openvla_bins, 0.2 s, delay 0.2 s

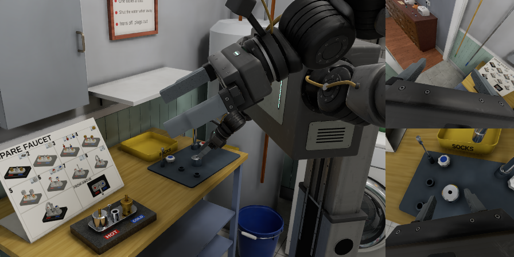R 40 103 1579, -67 65 37, 15 -36 92, 68. L -27 -27 469, -88 46 9, -12 -41 91, 110. Base. Camera 758, 2 -93 -37

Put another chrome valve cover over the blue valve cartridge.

123 133 131 128 128 128 158 128 128 128 128 128 128 255 128 128 128
